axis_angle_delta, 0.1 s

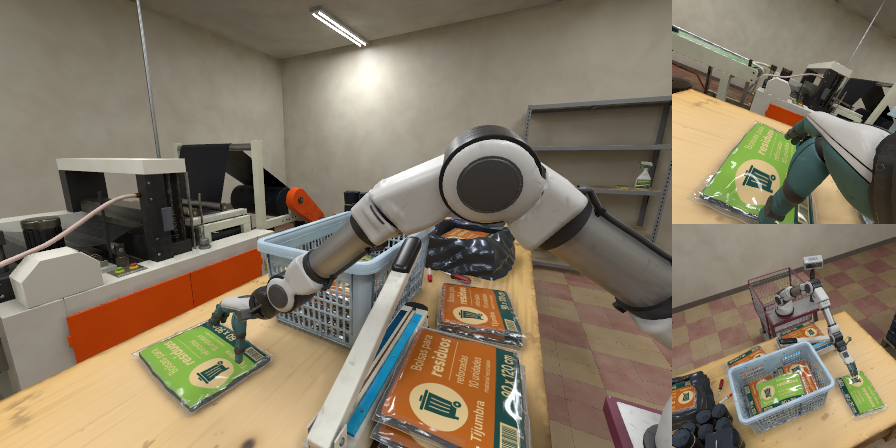R 1081 43 112, 34 15 -93, 93 -21 30, 96, tips 15 -12 123, 21 106 124, 4 106 126, -12 107 122. Camera 563 427 514, 50 -84 -23, -86 -51 -1

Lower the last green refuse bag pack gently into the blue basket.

position: 0.3 -0.2 -1.8; rotation: 0.13 0.95 0.28 2.6; thumb: -0.1 0.0 0.0; index: 0.0 0.0 0.0; middle: 0.0 0.0 0.0
